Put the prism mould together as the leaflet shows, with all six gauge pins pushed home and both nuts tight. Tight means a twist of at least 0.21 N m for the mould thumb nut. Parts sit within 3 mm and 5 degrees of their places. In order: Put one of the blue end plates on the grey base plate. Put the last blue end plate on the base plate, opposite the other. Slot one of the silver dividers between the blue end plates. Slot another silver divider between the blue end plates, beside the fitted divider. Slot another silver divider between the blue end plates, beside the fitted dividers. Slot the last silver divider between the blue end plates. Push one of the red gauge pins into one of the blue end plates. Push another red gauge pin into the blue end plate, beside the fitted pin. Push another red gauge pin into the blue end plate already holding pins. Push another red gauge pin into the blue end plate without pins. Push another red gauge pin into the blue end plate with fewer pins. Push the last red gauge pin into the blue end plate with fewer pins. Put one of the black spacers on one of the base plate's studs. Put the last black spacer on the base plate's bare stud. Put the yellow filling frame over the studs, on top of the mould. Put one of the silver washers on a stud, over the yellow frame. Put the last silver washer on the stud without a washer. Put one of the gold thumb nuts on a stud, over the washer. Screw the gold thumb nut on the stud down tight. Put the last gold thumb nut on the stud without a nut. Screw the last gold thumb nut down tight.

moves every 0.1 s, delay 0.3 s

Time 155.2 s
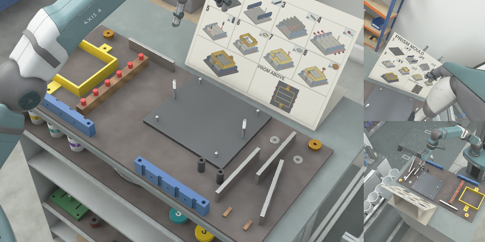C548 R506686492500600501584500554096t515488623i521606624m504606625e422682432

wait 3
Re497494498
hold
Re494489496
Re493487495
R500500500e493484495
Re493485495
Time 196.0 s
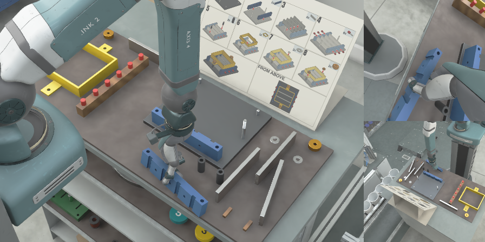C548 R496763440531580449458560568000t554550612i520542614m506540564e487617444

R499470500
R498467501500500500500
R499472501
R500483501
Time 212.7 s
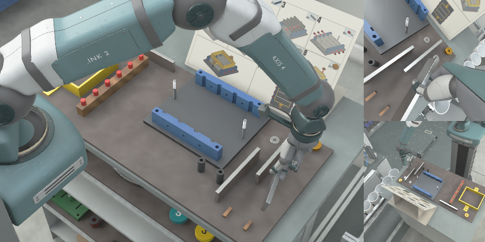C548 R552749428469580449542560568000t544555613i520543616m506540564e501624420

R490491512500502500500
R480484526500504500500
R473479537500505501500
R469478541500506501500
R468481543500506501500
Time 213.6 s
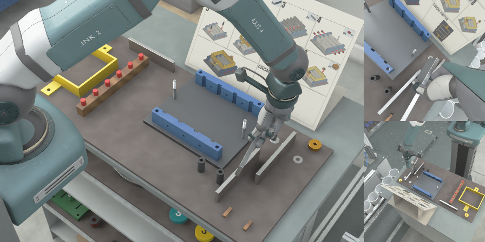C548 R538740446464580452548560564000t544555613i520543616m506540564e492614430

R466494546500505501500
R466496546500505501500
R466498546500505500500
R466503545500506500500
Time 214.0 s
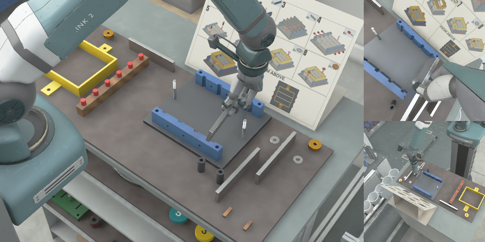C548 R524736466460579454552561560000t544555613i520543616m506540564e484609441

R468509543499505500500
R475517534500504501500
R483523524500503500500
R492524511
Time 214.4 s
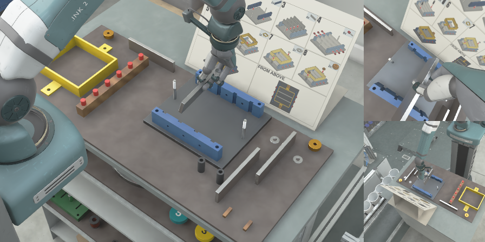C548 R511736484457579456556561556000t544555613i520543616m506540564e476609452

R498520503
R501511499
hold
hold
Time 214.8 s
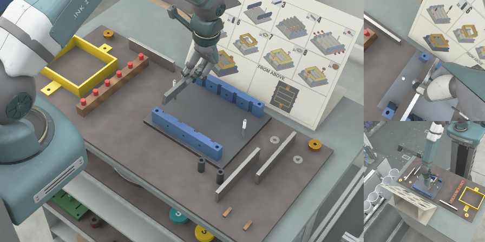C548 R501744497454578458558563552000t544555613i520543616m506540564e474617460

hold
hold
hold
hold
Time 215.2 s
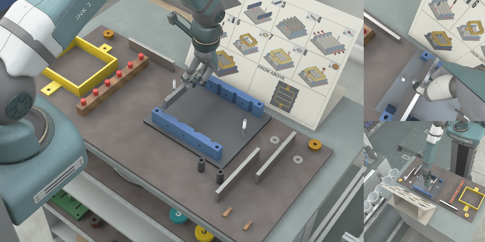C548 R501748497454578458558562552000t544555613i520543616m506540564e475619461

hold
R501500499t491503500i500495496
R501502499
R501503499
R501503500
R502503499
R503503498t493503500i500495497
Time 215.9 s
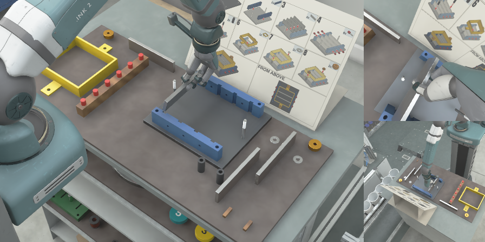C548 R501749497454578458558562552000t544555613i520544615m506540564e475620461

R502502499
R499502501
R498503502
R497504502
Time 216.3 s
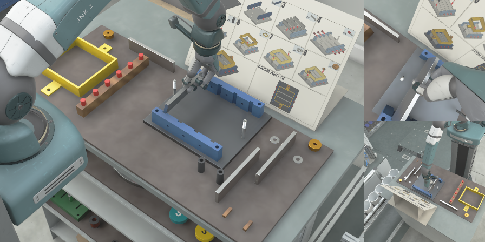C548 R502751497454578458558562552000t544555613i520544615m506540564e476621461

R497504502500499500500
R497505502i501496498
R497506502
R498506501t493502500i501497498
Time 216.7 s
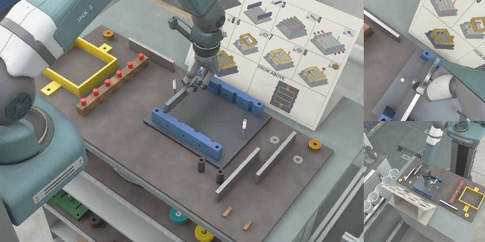C548 R501752497454578458558562553000t543556613i519543615m506540564e476622462

R500505500
R500504499
R499505500
R499505500
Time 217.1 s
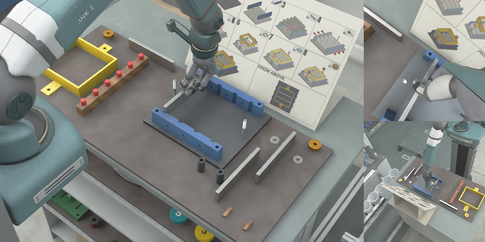C548 R501754498455578458558562553000t543557613i520544616m506540564e476624463

R500507499t496502500
R501507498t495502500
R501508498i500501500
R501509497
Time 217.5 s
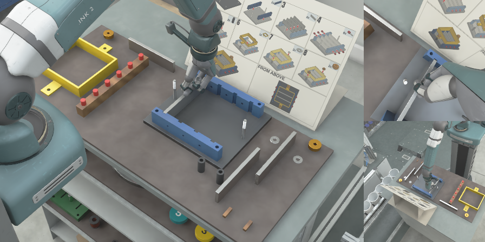C548 R500756498455579458558562553000t539556613i520540613m506540564e476625464

R500510497t494503499i501503502
R501499500500500500500t493504500i502503503
Rt493504500
hold
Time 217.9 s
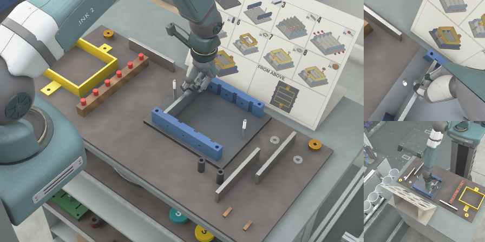C548 R501757498455579458558561554000t540555613i517535609m506540564e477626464

hold
R502501499
Rt493503500
R502502499t499497502
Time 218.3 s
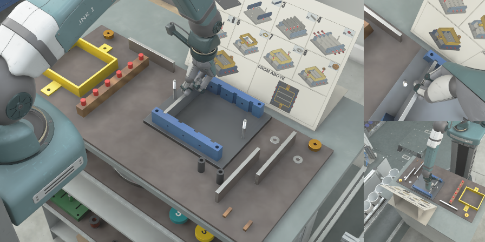C548 R501757499456579458558561554000t539555614i518536610m506540564e476626464

Rt507487505
Rt505483507
Rt505482506
Rt507499499
Rt508508495
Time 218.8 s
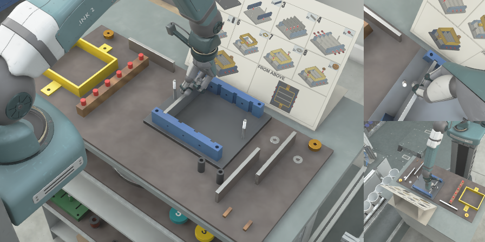C548 R501757499455579458558561554000t542548617i518536610m506540564e476626464

Rt507511493
Rt506507494
Rt506504496
hold
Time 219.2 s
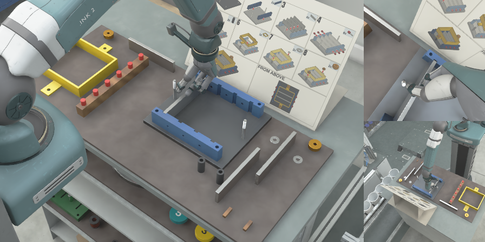C548 R501757499455579458558561554000t551544617i518536610m506540564e477626464

hold
R501486498
R505472494
R518466484500501500500t496501501
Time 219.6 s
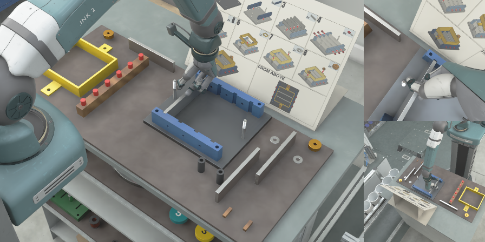C548 R501757499455579458558561554000t558549612i518536610m506540564e477626464

R531470473t493502502
R542480466500502500500t491502502
R546490462t493502502
R547498460500501500500
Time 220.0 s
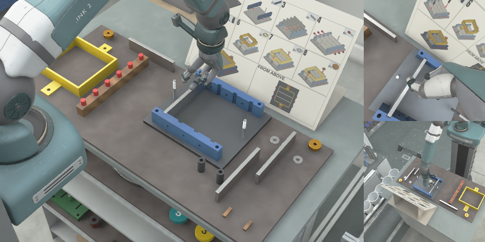C548 R504748496455579459559561554000t557550613i519538612m506540564e476619460

R547502460500501500500t498501501
R547506460500501500500
R546508461
R543512463
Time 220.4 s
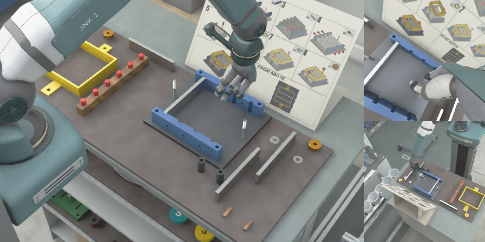C548 R525743478454579460560561552000t547552615i519538612m506540564e485617448

R539514467
R533516472
R527516477
R520513482
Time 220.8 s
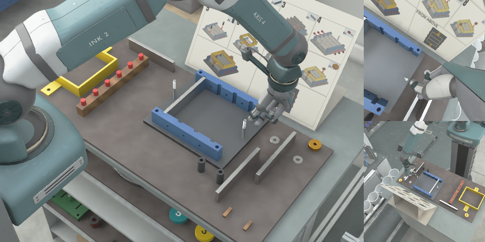C548 R544747461454579461560561552000t547552616i519538612m506540564e495624439

R515510487500499499500
R508506494
R503502498
hold
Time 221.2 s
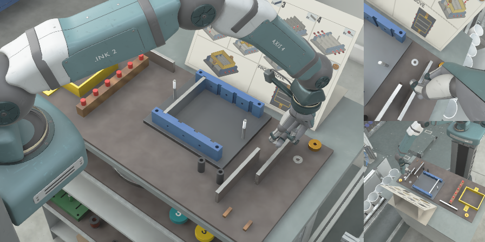C548 R554752452453579461560561552000t547552616i519538612m506540564e501634433

hold
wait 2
R499500501
hold
hold
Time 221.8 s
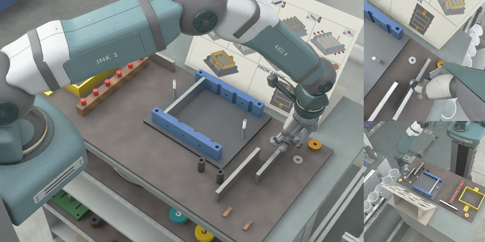C548 R556754451454580460560560552000t547552616i519538612m506540564e502636431

hold
R501508502500500500500
R501516503
R501520502
R501519501
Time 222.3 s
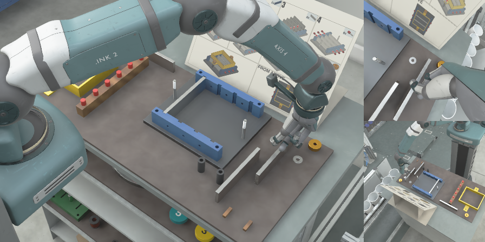C548 R556754451454580460560560552000t547552616i519538612m506540564e502636432

R500516500
R499513500t500496501
R499510500t500492502
Rt501490502
